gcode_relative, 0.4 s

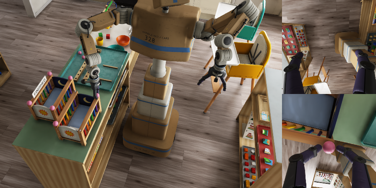R 422 -327 190, 0 1 -100, -97 -23 0, 35, tips 0 -26 146, 0 26 146. L 324 374 412, 0 0 -100, 0 -100 0, 126, tips 0 75 146, 0 -74 147. Base. Camera 1366 210 1439, -63 -16 -76, -28 96 4

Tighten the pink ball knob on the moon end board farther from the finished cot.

T1 G91 G1 X-0.2 Y0.4 Z-0.1 A-0.2 B-0.2 C51.2 S27.3
T1 M100 (thumb) 0.0 3.8 0.0
T1 M100 (index) 0.0 -4.7 0.1
T2 G91 G1 X0.0 Y-0.2 Z0.0
